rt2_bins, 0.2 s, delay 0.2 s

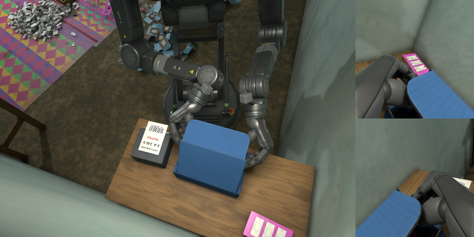R 521 -25 138, 83 7 -56, 8 -100 0, 0, tips 16 39 124, 22 55 127, 4 52 124, -12 49 121, -28 48 110. L 579 159 139, 63 -54 -56, -65 -76 0, 1, tips 16 -39 124, 22 -58 126, 4 -53 125, -11 -48 121, -28 -51 109. Base. Camera 763 60 865, -41 -13 -90, -4 99 -13

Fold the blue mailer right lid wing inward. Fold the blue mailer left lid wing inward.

0 128 128 128 128 128 128 255 128 128 128 128 128 128 128 128 128 128 128 128 128 128 128 119 137 137 132 130 120 234 128 131 128 128 125 128 128 126 128 128 126 128 128 126 128 128 128 128
